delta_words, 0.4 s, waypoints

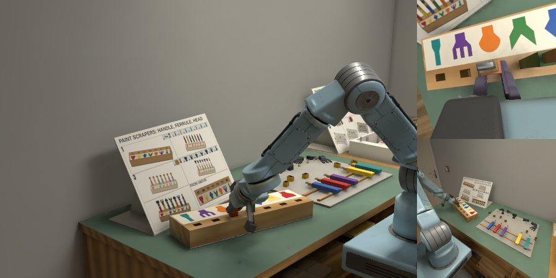R 63 594 1477, -37 70 61, 86 1 51, 21. Base. Camera 1526, 0 26 97, 100 0 0

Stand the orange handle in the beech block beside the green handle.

R down 3 tipaway 0 close 21
